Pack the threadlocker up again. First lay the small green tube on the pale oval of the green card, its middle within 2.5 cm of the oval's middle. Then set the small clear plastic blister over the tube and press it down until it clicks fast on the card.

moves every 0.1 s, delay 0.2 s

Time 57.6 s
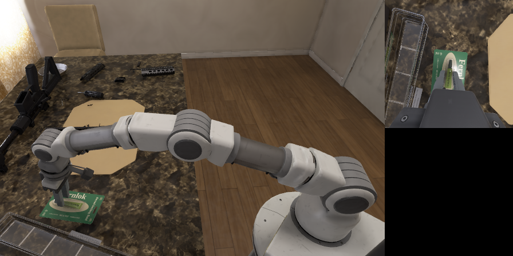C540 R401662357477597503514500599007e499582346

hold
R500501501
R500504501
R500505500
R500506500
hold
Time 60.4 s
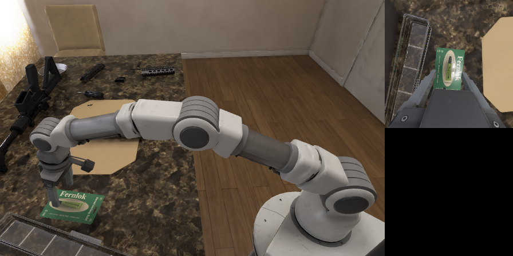C540 R407649357477597503514500599078e506566345

R523477497
R515486498
R507494499
hold
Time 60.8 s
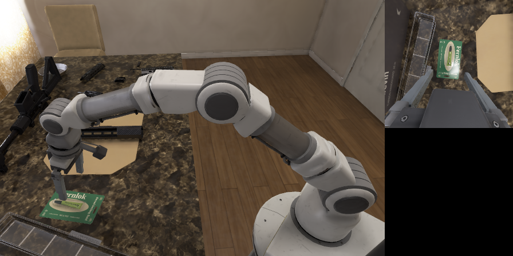C540 R417637355477597503514500599080e515553344

R500500500
hold
hold
hold
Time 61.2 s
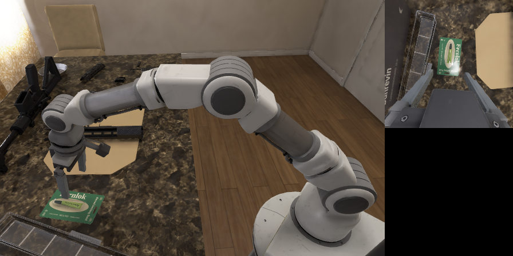C540 R418636355477597503514500599080e515553344

hold
hold
hold
hold
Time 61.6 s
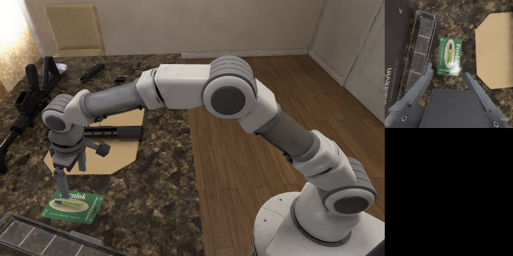C540 R418636355478597503514500599080e515553344

hold
hold
hold
hold
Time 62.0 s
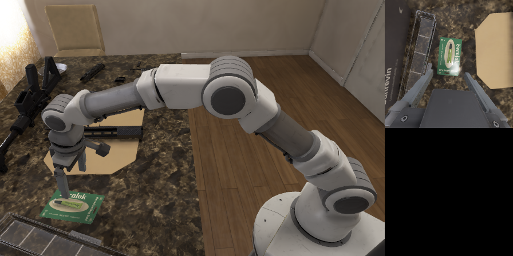C540 R418636355478597503514500599080e515553344

done
